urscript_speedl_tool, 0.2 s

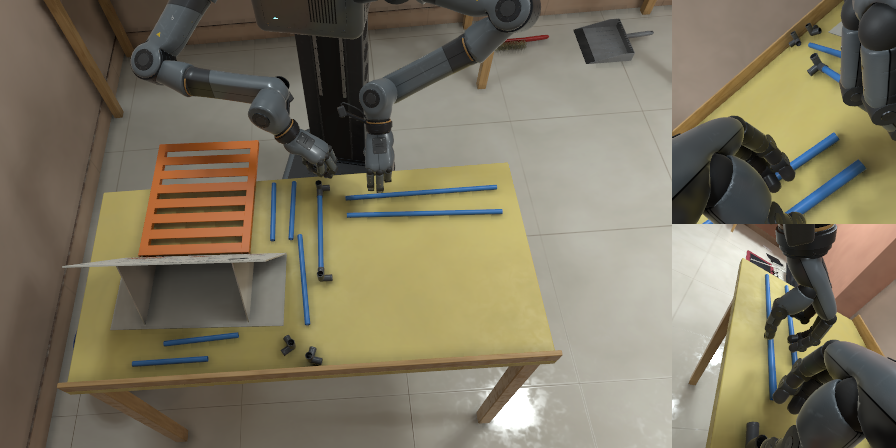R -118 1179 858, 1 100 0, 91 -2 -41, 34, tips 16 22 124, 26 72 125, 6 72 124, -13 40 67. L 23 1203 832, 0 100 0, -4 0 100, 29, tips 16 -24 123, 26 -70 124, 6 -69 124, -13 -40 67. Base. Camera 2051, -5 86 50, 100 6 0

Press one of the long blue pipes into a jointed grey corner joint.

speedl(in_tool([-0.002, -0.001, 0.006, 0.00, 0.00, 0.00]), a=5) # right
rq_move(165) # right
set_thumb([0.000, 0.000, 0.000]) # right
set_index([0.000, 0.000, 0.000]) # right
set_middle([0.000, 0.000, 0.000]) # right
set_ring([0.000, 0.000, 0.000]) # right
speedl(in_tool([0.000, -0.002, 0.005, 0.00, 0.00, 0.00]), a=5) # left
rq_move(177) # left
set_thumb([0.000, 0.000, 0.000]) # left
set_index([0.000, 0.000, 0.000]) # left
set_middle([0.000, 0.000, 0.000]) # left
set_ring([0.000, 0.000, 0.000]) # left
set_base([0.000, 0.000, 0.00])
